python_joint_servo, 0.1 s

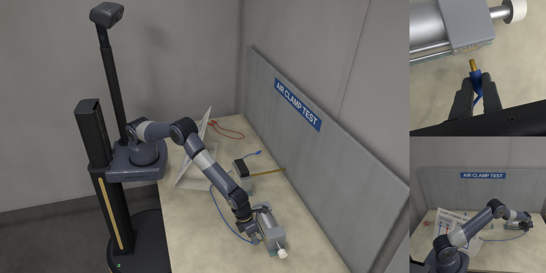R joints 47 71 46 9 40 -66, 554 -505 58, 33 -22 -92, 17 -94 29, 14. Torso joints 592. Base. Camera 329 -1244 1119, 4 82 -58, 100 -6 -3
arm.servo_j([0.827, 1.236, 0.810, 0.153, 0.703, -1.150])
arm.gripper.move(0.014)
torso.move(0.592)
base.move(0.000, 0.000, 0.000)

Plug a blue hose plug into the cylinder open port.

arm.servo_j([0.819, 1.251, 0.779, 0.142, 0.714, -1.135])
arm.gripper.move(0.000)
